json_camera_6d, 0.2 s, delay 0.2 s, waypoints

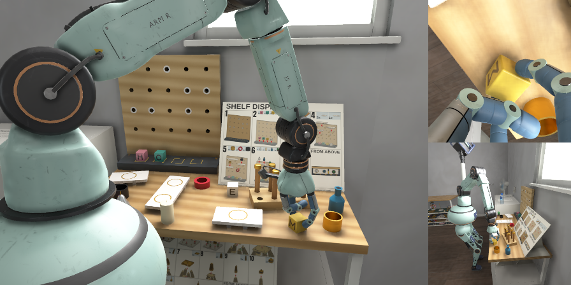R 216 202 814, 9 93 36, 90 -24 37, 39, tips 0 29 102, 25 13 150, -24 12 149. Base. Camera 502, -2 -94 -33
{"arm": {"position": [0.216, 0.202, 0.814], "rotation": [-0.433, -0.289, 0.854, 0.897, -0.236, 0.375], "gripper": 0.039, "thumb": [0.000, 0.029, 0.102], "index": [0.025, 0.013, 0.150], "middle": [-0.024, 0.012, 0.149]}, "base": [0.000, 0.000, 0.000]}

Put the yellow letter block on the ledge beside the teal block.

{"arm": {"position": [0.223, 0.137, 0.807], "rotation": [-0.433, -0.289, 0.854, 0.897, -0.237, 0.374], "gripper": 0.025, "thumb": [0.000, 0.029, 0.102], "index": [0.021, 0.012, 0.149], "middle": [-0.019, 0.012, 0.148]}, "base": [0.000, 0.000, 0.000]}
